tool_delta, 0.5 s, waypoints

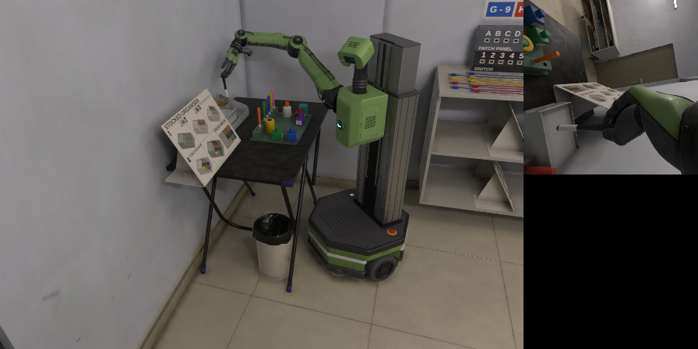R -229 647 1984, -62 75 -21, 15 -15 -98, 7, tips 15 35 124, 24 57 125, 7 58 125, -11 43 56. Base. Camera 1628, -3 53 85, 100 6 0

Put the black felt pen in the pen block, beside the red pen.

R440431550531485536493t503516494i498491497m499493497r500500500 B500500500
